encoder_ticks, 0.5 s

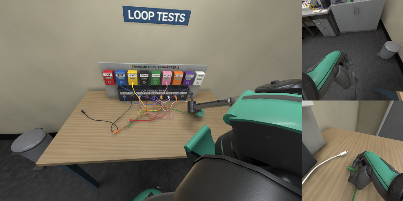R joints 105 96 -145 96 29 -64 173, 284 -683 -1, 42 -31 -85, -60 -80 0, 1, tips 16 35 106, 19 56 108, 7 45 63, -10 43 56, -22 42 51. L joints 55 99 -64 129 51 -69 129, 423 417 175, 37 -26 -89, -25 -95 18, 10, tips 18 -29 106, 18 -65 108, 6 -44 74, -10 -41 66, -22 -39 60. Torso joints 294. Base. Head -41 37. Camera 99 -55 558, 56 -52 -64, -65 -76 5
3247,3146,394,3135,2380,1315,4015,1,16,35,106,19,56,108,7,45,63,-10,43,56,-22,42,51,2678,3174,1325,3518,2626,1267,3511,10,18,-29,106,18,-65,108,6,-44,74,-10,-41,66,-22,-39,60,294,0,0,2048,1586,2468

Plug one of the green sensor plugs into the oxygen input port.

3251,3163,413,3144,2388,1310,3989,0,16,50,98,22,40,96,7,45,62,-10,43,56,-21,41,51,2679,3175,1325,3520,2627,1266,3511,10,18,-30,107,18,-65,108,6,-43,74,-10,-41,65,-21,-39,60,293,0,0,2048,1587,2468
